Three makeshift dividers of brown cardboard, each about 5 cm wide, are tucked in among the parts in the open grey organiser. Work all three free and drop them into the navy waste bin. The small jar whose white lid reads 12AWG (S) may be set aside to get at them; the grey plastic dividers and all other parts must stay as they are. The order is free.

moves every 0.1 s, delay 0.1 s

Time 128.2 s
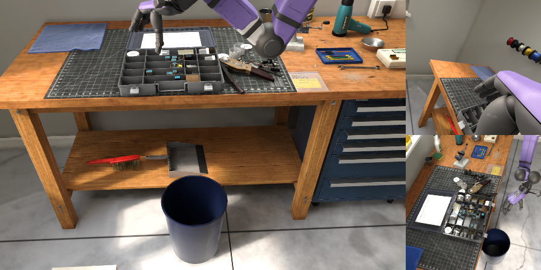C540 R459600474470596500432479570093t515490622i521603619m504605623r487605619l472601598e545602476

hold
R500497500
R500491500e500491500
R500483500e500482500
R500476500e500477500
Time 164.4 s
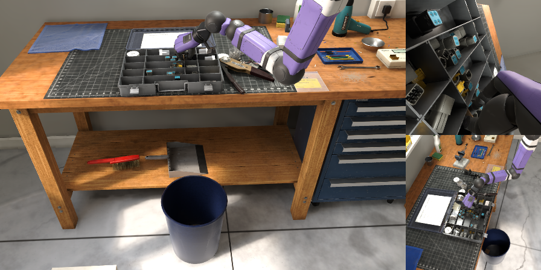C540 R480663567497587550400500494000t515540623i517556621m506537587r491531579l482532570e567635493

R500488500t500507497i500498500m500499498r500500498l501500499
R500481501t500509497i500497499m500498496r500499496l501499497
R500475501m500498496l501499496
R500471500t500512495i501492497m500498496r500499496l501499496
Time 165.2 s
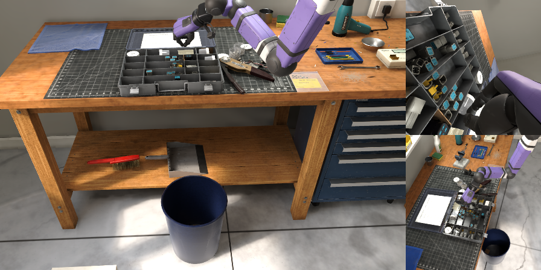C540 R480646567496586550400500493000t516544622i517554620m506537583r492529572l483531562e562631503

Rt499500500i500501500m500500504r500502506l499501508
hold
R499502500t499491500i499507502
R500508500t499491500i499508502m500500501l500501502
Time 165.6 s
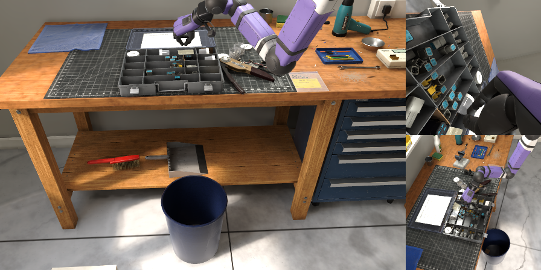C540 R480646567497587550400500493000t516541622i517555620m506537585r492531577l482531569e562631503

R500514499m500500501l500501501
R501518499m500500501
R501518499t500499500
R501518500
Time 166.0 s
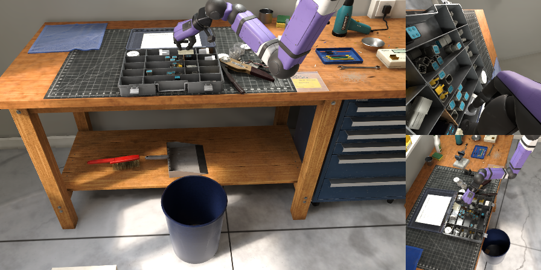C540 R480652566497587550400500493001t515533622i516562622m506536587r492532578l482532570e565633498

R501518499
R500516500
R500515500
R499514501
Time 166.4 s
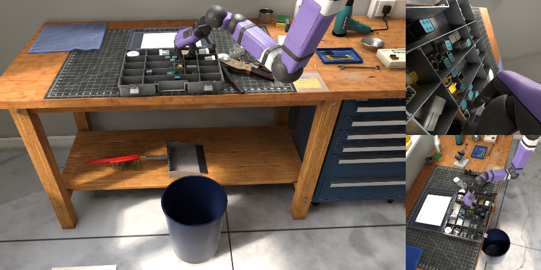C540 R480659566497587550400500493002t515533622i516562622m506536587r492532578l482532570e566634495

R500513501
R500508501
hold
hold
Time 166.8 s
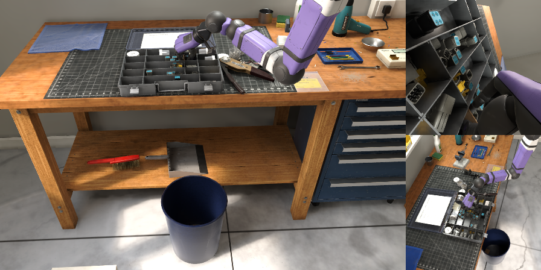C540 R480663567497587550400500493002t515533622i516562622m506536587r492532578l482532570e567635494

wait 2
Rt500506500i500495499
R499501500
Rt500506500
Rt500505500i501496499
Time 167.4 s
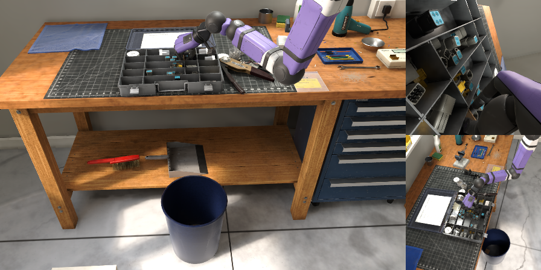C540 R480663567497587550400500493000t515538622i516558621m506537587r492532578l482532570e567635494

Rt500505500i501496499
Rt500505499
Rt500503498i500501500
Rt500505497i500499499m500498497r500499497l501499498
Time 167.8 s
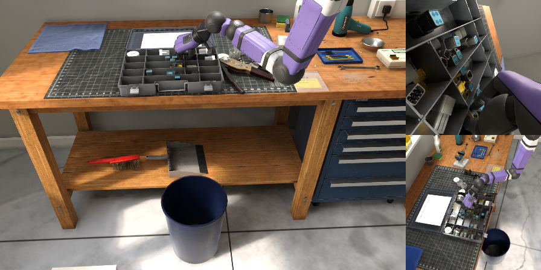C540 R480663567496587550400500493000t515540623i517556621m506537587r492532578l482532570e567635494

Rt500508497i500495499m500498496r500499496l501499497
Rt501515494i502487496m500498496r500499496l501499496
Rt502520490i503482493m500498496r500499496l502499496
R500499500m500498496r500499496l502500496
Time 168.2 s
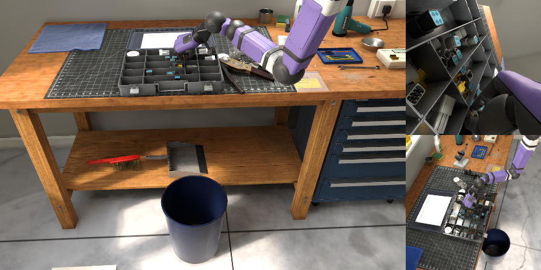C540 R480663567496587550400500493000t516542621i517554621m506537585r492531574l482531566e567635494

R500498499t502521490i502482492m500498496r500499496l502500496
R500497498m500498496r500499496l501500496
R500495498t501520491m501498496r500499496l500499496
R500494499m501499496r500499496
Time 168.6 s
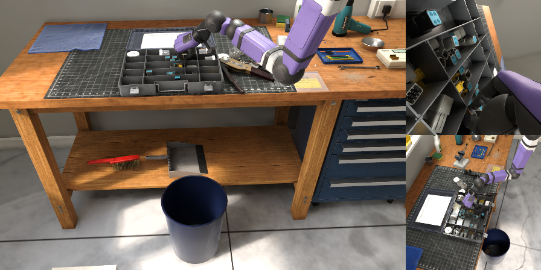C540 R480662567496587550400500493000t517543621i519554621m506535582r492529570l484531560e567635494

R500493500m501499496r500499496l500500497
R500492500m500499496r500500496
R500490500
R500488500t502520490m500499496r500500497
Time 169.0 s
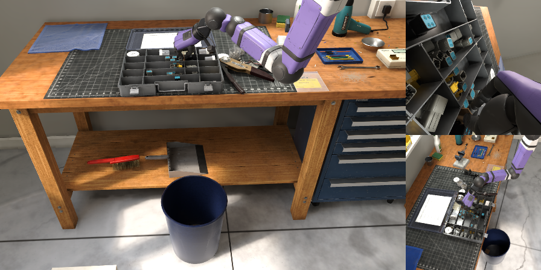C540 R480659567496587550400500493000t517543621i519554621m506535580r492529566l483531557e566634495

R500487500
R500486500m500499496r499500497
R500484500m500499496
R500483500
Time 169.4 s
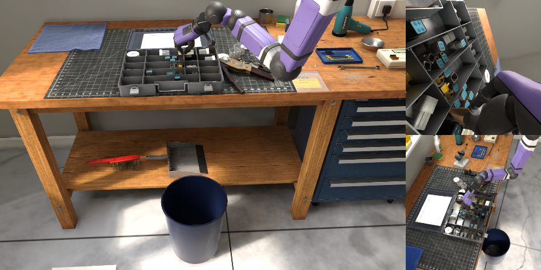C540 R480653566497587550400500493000t517543621i519554621m506535576r492528564l483531557e565633498

R499482500m501499496
R500484500
R500487500
R500494500t504520490m500499497
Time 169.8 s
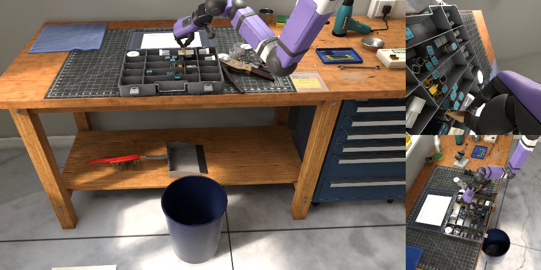C540 R480646567496586550400500493000t516544621i520554621m507534573r492528564l483531557e562631503

hold
hold
hold
hold
hold
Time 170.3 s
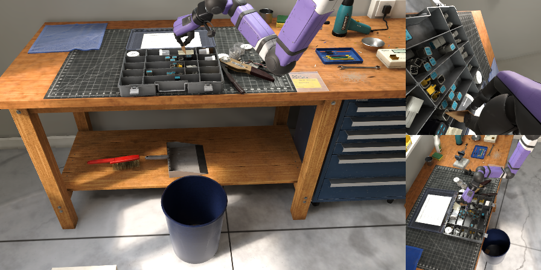C540 R480646567497587550400500493000t516544621i520554621m507533571r492528564l483531557e562631503

hold
hold
Rt505520490i501482492
hold
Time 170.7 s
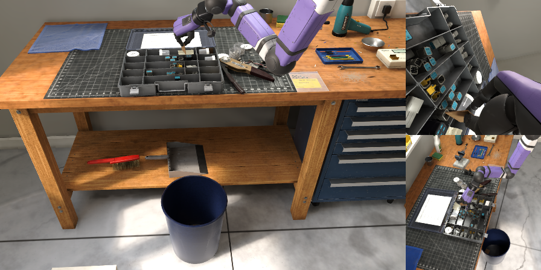C540 R480646567497587550400500493000t516543621i519554621m507533571r492528564l483531557e562631503

hold
hold
Rt506520490i503483493
hold
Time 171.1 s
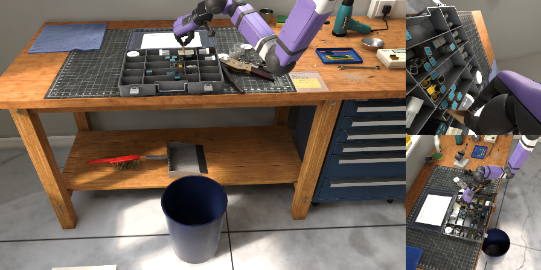C540 R480646567497587550400500493000t515543621i517554620m507533571r492528564l483531557e562631503

hold
hold
hold
hold
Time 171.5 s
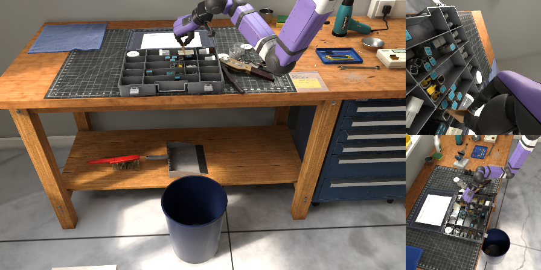C540 R480646567497587550400500493000t516543621i518554621m507533571r492528564l483531557e562631503

hold
hold
hold
hold
